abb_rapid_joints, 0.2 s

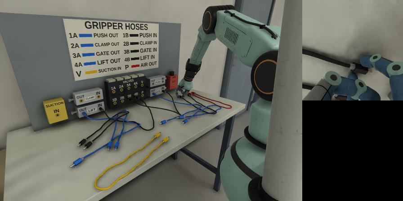R joints 32 55 75 22 25 -34, 577 -349 12, 33 -9 -94, 90 -26 35, 33, tips 0 28 102, 19 11 147, -20 11 147. Torso joints 281. Base. Camera -104 485 413, 72 -58 -37, -63 -78 -1
MoveAbsJ [32.0,55.0,75.2,22.4,25.4,-33.8], vmax, fine, tool0;
g_MoveTo 32.7;
Set_thumb [0.0,27.9,102.1];
Set_index [19.3,11.5,146.6];
Set_middle [-19.5,11.5,146.6];
Set_torso [281.5];
Set_base [0.0,0.0,0.0];

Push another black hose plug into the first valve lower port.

g_MoveTo 16.0;
Set_thumb [0.0,27.9,102.0];
Set_index [6.3,3.5,139.6];
Set_middle [-6.5,3.5,139.7];
Set_base [0.0,0.1,0.0];
